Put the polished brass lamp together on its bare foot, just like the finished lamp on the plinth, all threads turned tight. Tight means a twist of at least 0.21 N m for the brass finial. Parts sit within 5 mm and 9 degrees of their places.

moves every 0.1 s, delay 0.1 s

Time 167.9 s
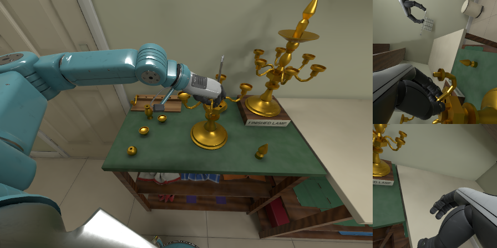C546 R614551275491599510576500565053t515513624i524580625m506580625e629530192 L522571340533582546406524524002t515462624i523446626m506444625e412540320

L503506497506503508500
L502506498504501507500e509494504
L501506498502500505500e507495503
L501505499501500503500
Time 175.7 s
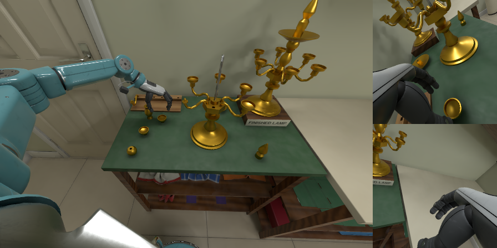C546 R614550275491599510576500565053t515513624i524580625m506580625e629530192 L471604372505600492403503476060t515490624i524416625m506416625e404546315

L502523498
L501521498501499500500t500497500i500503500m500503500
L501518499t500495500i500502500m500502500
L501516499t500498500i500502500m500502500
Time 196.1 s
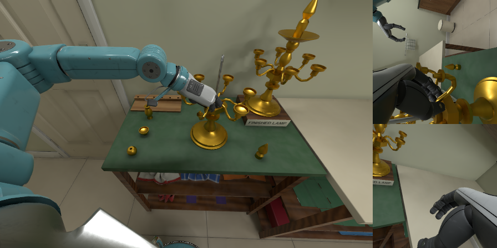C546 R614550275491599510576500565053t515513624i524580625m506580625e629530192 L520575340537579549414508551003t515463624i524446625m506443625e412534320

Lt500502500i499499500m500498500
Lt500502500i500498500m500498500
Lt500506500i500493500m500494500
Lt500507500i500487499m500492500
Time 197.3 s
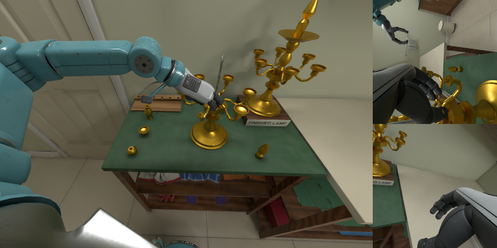C546 R614550275491599510576500565053t515513624i524580625m506580625e629530192 L517569337537579549414508551023t515472624i524434625m506434625e409532318

L483476500492500506500t500514500i500486500m500486500
L473480505489500507500t500515500i500485500m500486500
L464486506488499508500
L457498508487499508500m500495500e482500488
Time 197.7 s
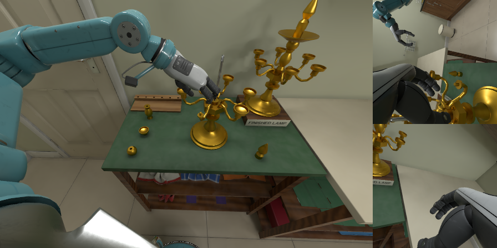C546 R614550275491599510576500565053t515513624i524580625m506580625e629530192 L509560335531586541414507550050t515485624i524420625m506420625e406529315

L454510509487499508500
L454521511488498508500
L456528512489497508500
L459531513489496507500
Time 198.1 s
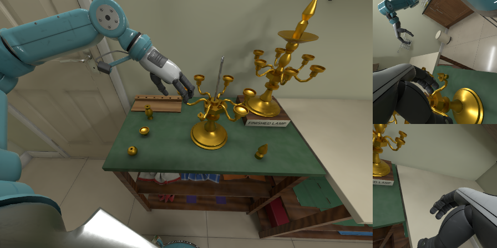C546 R614551275491599510576500565053t515513624i524580625m506580625e629530192 L490564338521595525412507547060t515491624i524416625m506416625e398532311

L461533514490496507500
L463535515490496506500
L464537516491495506500
L466538516491495506500
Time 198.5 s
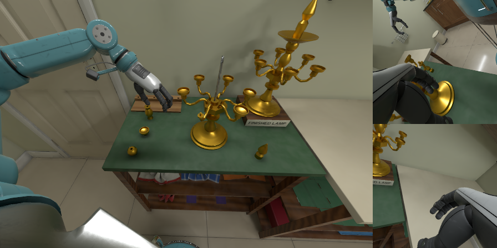C546 R614551275491599510576500565053t515513624i524580625m506580625e629530192 L474577344511599511409506541060t515491624i524416625m506416625e393537307

L467538516491494505500
L469540516491494505500
L472540516492494505500
L481534511493495504500e506504506
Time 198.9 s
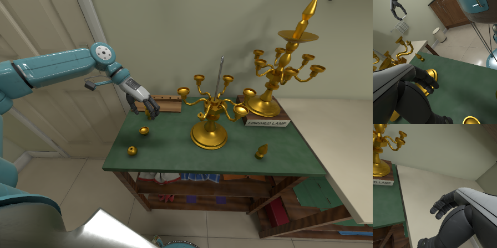C546 R614551275491599510576500565053t515513624i524580625m506580625e629530192 L459593350504600498406504533060t515491624i524416625m506416625e393541306

L489525506495495503500
L496513503
hold
hold
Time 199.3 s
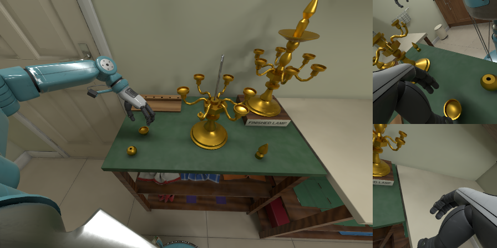C546 R614550275491599510576500565053t515513624i524580625m506580625e629530191 L453603352500600491404503527060t515491624i524416625m506416625e395542308

hold
L500511500
L500521498
L500524497
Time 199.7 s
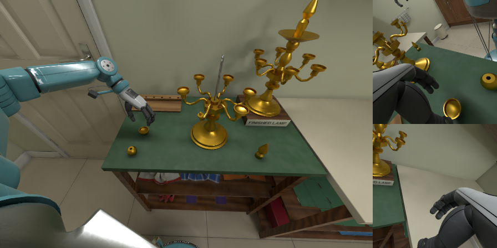C546 R614550275491599510576500565053t515513624i524580625m506580625e629530192 L453605352500600491404503527060t515491624i524416625m506416625e395543308

L500521498t500497500i500503500m500503500
L500518499t500495500i500502500m500501500
L501515499t500490500i500504500m500504500
L500509499t500498500i500501500m500501500
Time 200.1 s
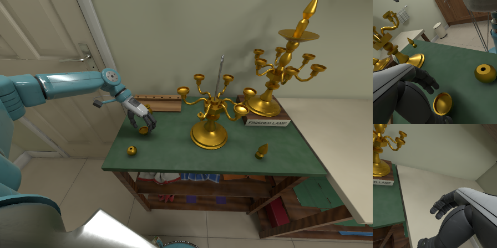C546 R614550275491599510576500565053t515513624i524580625m506580625e629530192 L453614352500600491404502527056t515488624i524417625m506417625e396545309

Lt500502500
hold
L500500500t500498500i500503500m500502500
Lt500495500i500505500m500505500
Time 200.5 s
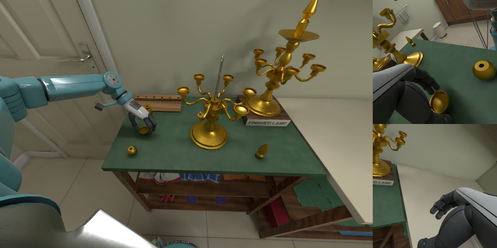C546 R614550275491599510576500565053t515513624i524580625m506580625e629530192 L453616351500600491404503527053t515487624i524419625m506418625e396546309

Li500505500
Lt500496500i500505500m500505500
Lt500497500i500505500m500504500
Lt500497500i500505500m500504500
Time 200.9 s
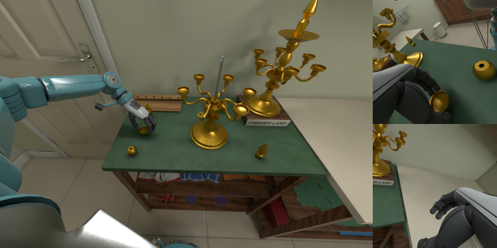C546 R614550275491599510576500565053t515513624i524580625m506580625e629530192 L453616351500600491404502527043t515482624i524424625m506423625e396546309

Lt500497500i500505500m500504500
Lt500501500i500499500m500504500
Lt500498500i500502500m500501500
Lt500492499i500504499m500502499
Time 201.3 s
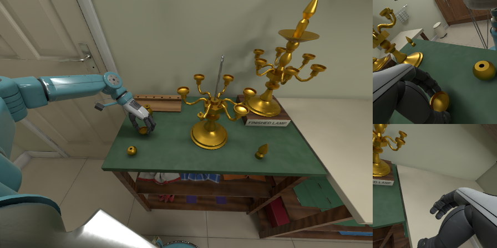C546 R614550275491599510576500565053t515513624i524580625m506580625e629530192 L453616351500600491404502527039t515482624i524427626m506428625e396546309

Lt501485497i499508498m500504498
Lt501489498i499505499m500504499
Lt501488498i499506499m500505499
hold
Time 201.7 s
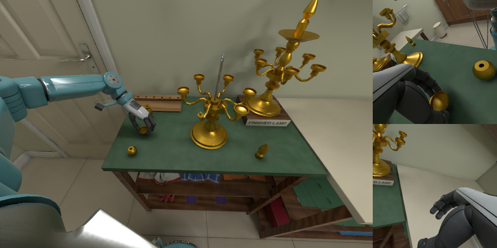C546 R614550275491599510576500565053t515513624i524580625m506580625e629530192 L453616351500600491404502527037t515479624i524428625m506427625e396546309

Li499507499m500506499
hold
Lt501488498
Lt501487498
L500494500i499507498m500506498
L500484500
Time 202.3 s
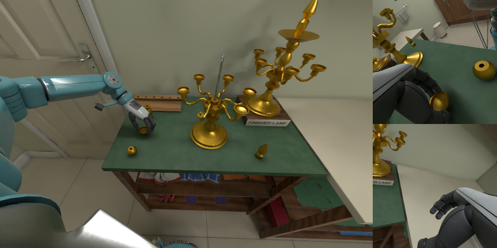C546 R614550275491599510576500565053t515513624i524580625m506580625e629530192 L453616351500600491404502527036t515479624i524428626m506428625e396546309

L504474498500498500500t501486497i499508498
L510467494500495499500
L517463490500491499500t501484497m500506498
L524460487500489500500m500507498
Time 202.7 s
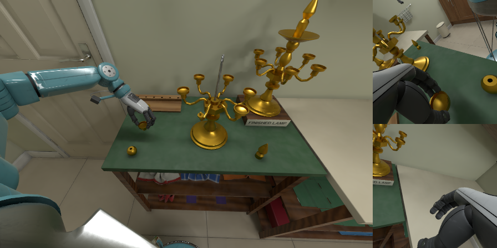C546 R614550275491599510576500565053t515513624i524580625m506580625e629530192 L456605350501600491403503522036t515480624i523429625m506428625e394544307

L529459484500489500500e494488494
L531459482499488500500e496487496
L531460481499487499500
L531461481500487499500
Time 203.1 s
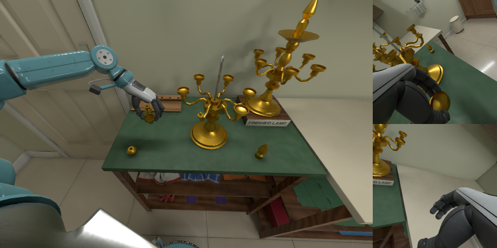C546 R614550275491599510576500565053t515513624i524580625m506580625e629529192 L468588343502600491400502505036t515480624i524429625m506428625e391539304

L532462481500486499500
L534463481500485499500
L536464484499483499500
L538467489499482500500
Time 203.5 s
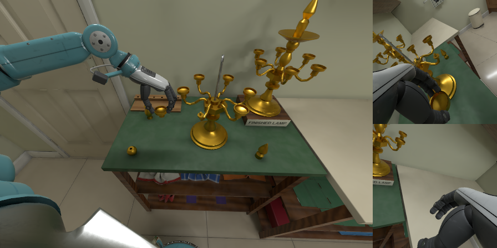C546 R614550275491599510576500565053t515513624i524580625m506580625e629530192 L482573335505600493401503485036t515480624i524429625m506428625e392535305

L541470496500482499500e525478517
L543474503500482499500e531474519
L539479506500484499500
L530485506500487500500
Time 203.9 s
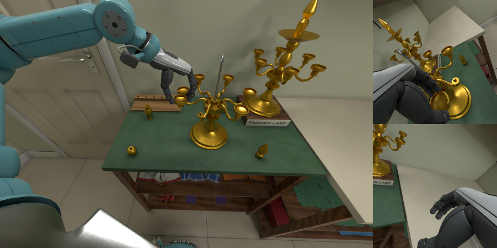C546 R614550275491599510576500565053t515513624i524580625m506580625e629530192 L499561335507600494408504460036t515480624i524429625m506428625e402526312

L518491505500492499500
L508496503500496499500
hold
hold
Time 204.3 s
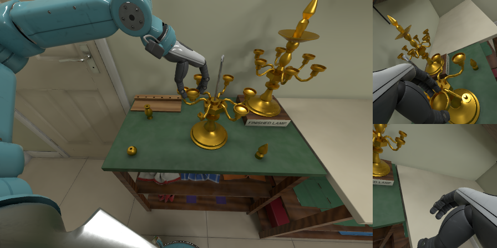C546 R614550275491599510576500565053t515513624i524580625m506580625e629530192 L506558336508600494413504451036t515480624i524429625m506428625e410522316

hold
L505502491501500499500
L510503482
L512504476501501498500
L512505478501501498500
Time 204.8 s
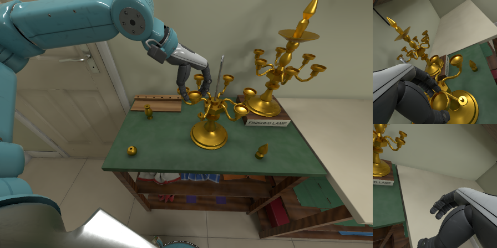C546 R614550275491599510576500565053t515513624i524580625m506580625e629530192 L508558333509600495413505451036t515480624i524429625m506428625e410521316

L508507486
L504509494
L501510498
L500509499
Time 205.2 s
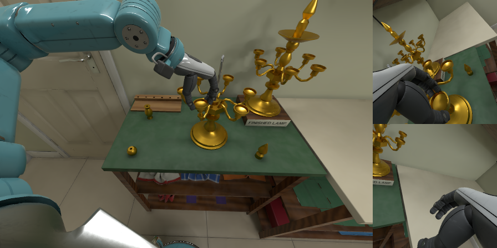C546 R614550275491599510576500565053t515513624i524580625m506580625e629530192 L511561327510599496413507452036t515480624i524429625m506428625e412521317

L500508500
L501507501
hold
L500501500
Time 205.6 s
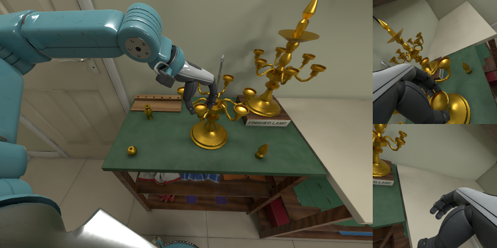C546 R614550275491599510576500565053t515513624i524580625m506580625e629530192 L511565327510599496413507452036t515480624i524429625m506428625e412523317

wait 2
L500500500
Lt501492499i500504500m500503499
Lt500499500i500501500m500501500
Lt500501500i500499500m500499500
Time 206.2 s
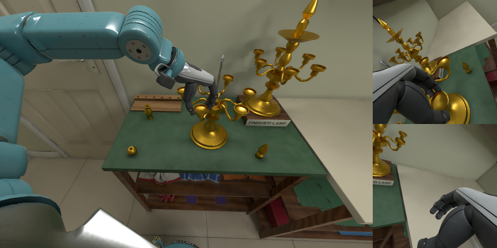C546 R614550275491599510576500565053t515513624i524580625m506580625e629530192 L511565327510599496413507452037t515480624i524428625m506428625e412523318

Lt500501500i500498500m500498500
Lt500502500i500498500m500498500
Lt500502500i500497500m500497500
Lt500508500i500492500m500492500
Lt500507500
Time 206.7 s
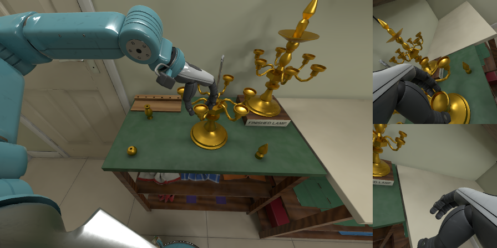C546 R614550275491599510576500565053t515513624i524580625m506580625e629530192 L511565327510599496413507452042t515483625i524426625m506425625e412523318

Lt500505500i500494500
hold
hold
hold
L499494500e499495498
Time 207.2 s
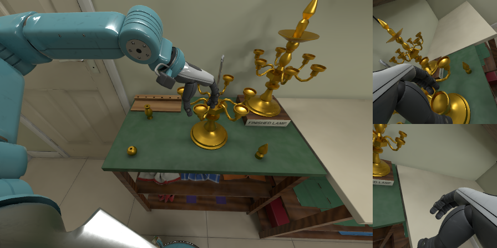C546 R614550275491599510576500565053t515513624i524580625m506580625e629530192 L511565327510599496413507452056t515489625i524418625m507418625e412523318

L498483501e499489496
L497476502t500499500i500501500m500501500e499490496
L497475502e500492497
L494481509497499499500e496498497
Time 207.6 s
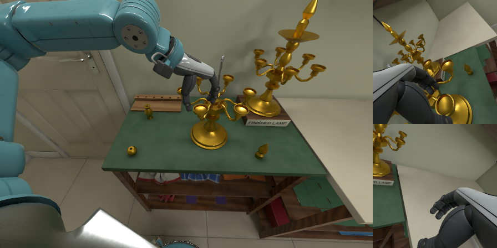C546 R614550275491599510576500565053t515513624i524580625m506580625e629530192 L511559327510599496413507452056t515489625i524418625m507418625e411520316

L489489520494498497500e489505496
L482496533491497496500
L476499544489496495500
L473501550488495495500
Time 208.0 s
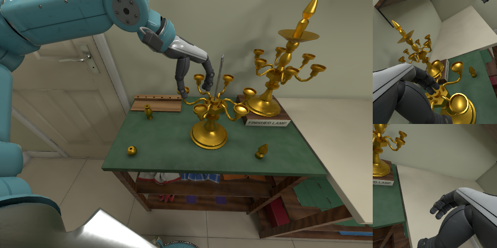C546 R614550275491599510576500565053t515513624i524580625m506580625e629530192 L506554334514598489414507449054t515488625i524419625m506419625e408521315

L472504551488495495500
L470509548489495494500
L468516544490494494500
L466523539491493495500e494512498
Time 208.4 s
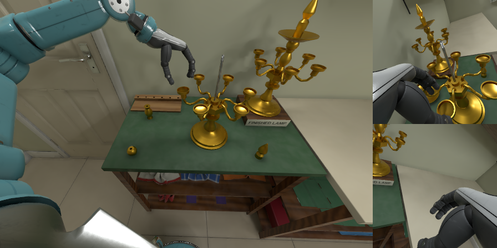C546 R614550275491599510576500565053t515513624i524580625m506580625e629530192 L495555354523594473418504443054t515488625i524419625m506419625e405528315

L464529532492493496500
L463534526493493496500
L463539521494492496500
L463539519496491497500
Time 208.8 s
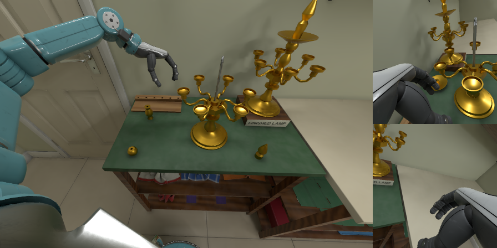C546 R614551275491599510576500565053t515513624i524580625m506580625e629530192 L481567368532588465424502435054t515488625i524419625m506419625e403535314

L462539517497491498500
L462540515497491498500
L463540515497490498500
L463540515498490498500
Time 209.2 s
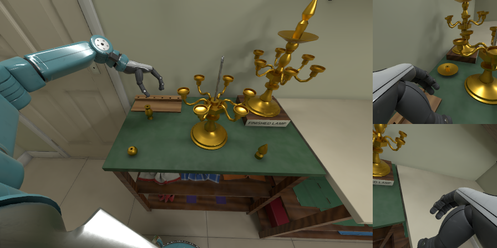C546 R614551275491599510576500565053t515513624i524580625m506580625e629530192 L466583375541584464433501426054t515488625i524419625m506419625e398542311

L464539515499490499500
L468535513499491499500
L475527510499492499500e499506499
L485517506499494500500
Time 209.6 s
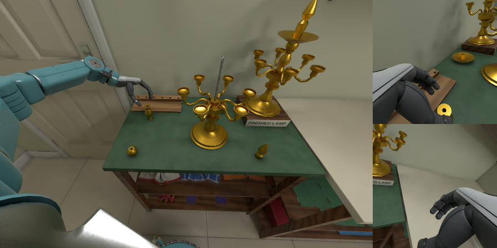C546 R614551275491599510576500565053t515513624i524580625m506580625e629530192 L451599381548582468444500417054t515488625i524419625m506419625e397548309

L494507503
hold
hold
hold
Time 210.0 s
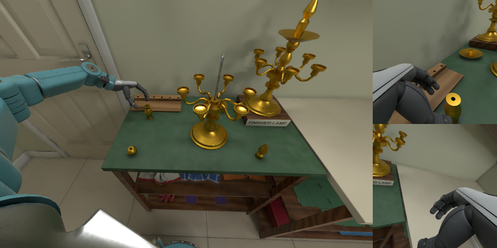C546 R614550274491599510576500565053t515513624i524580625m506580625e629530192 L447602383549582470449500414054t515488625i524419625m506419625e396547309

hold
L500500500
L503505498
L508513495
L511519493
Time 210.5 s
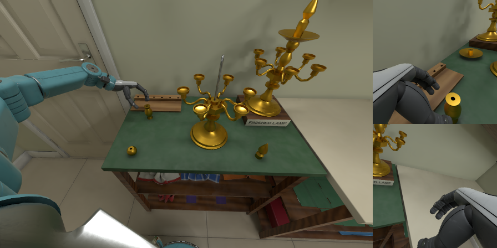C546 R614550275491599510576500565053t515513624i524580625m506580625e629530192 L448603382549582470449500414054t515488625i524419625m506419625e396548309

L511518493
L510516494501500500500t500499500
L509514495t501492500i500504500m500504500
L506510496t500498500i500502500m500502500
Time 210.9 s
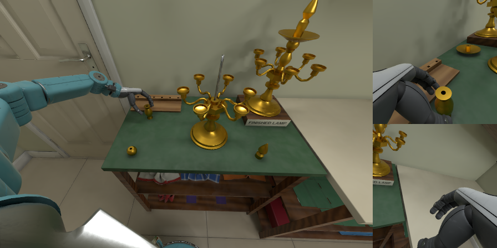C546 R614550275491599510576500565053t515513624i524580625m506580625e629530192 L452610380549582471449500414054t515488625i524419625m506419625e396550309

L503505498t500494500i500503500m500503500
Lt500501500i500501500m500501500
hold
Lt500496500i500505500m500505500
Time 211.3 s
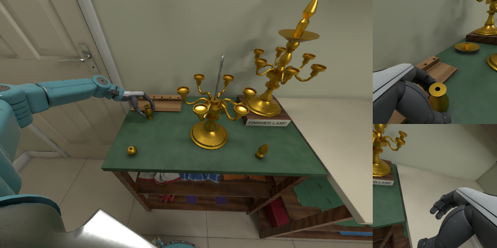C546 R614550275491599510576500565053t515513624i524580625m506580625e629530192 L454613379549582471449500414046t515483625i524422625m506422625e396551309

hold
Li500505500m500505500
Lt500495500i500506500m500505500
Lt500495500i500505500m500505500
